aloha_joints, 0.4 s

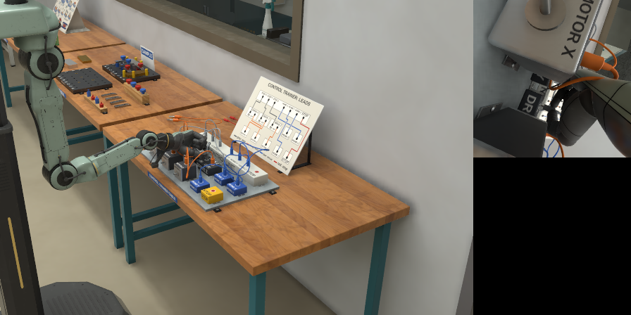R joints -4 -4 107 -13 -29 -64, 664 -25 73, 70 -62 -35, 67 74 1, 0, tips 22 43 128, 25 68 130, 8 53 81, -13 49 73. Torso joints 575. Base. Camera -350 -1844 1078, 48 76 -44, 85 -53 1
[-0.064, -0.077, 1.871, -0.233, -0.511, -1.109, 0.00, 0.022, 0.043, 0.128, 0.025, 0.068, 0.130, 0.008, 0.053, 0.081, -0.013, 0.049, 0.073, 0.575, 0.000, 0.000, 0.000]

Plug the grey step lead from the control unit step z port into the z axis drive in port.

[-0.063, -0.075, 1.880, -0.237, -0.515, -1.112, 0.07, 0.022, 0.038, 0.129, 0.023, 0.076, 0.130, 0.008, 0.052, 0.089, -0.013, 0.049, 0.079, 0.575, 0.000, 0.000, 0.000]
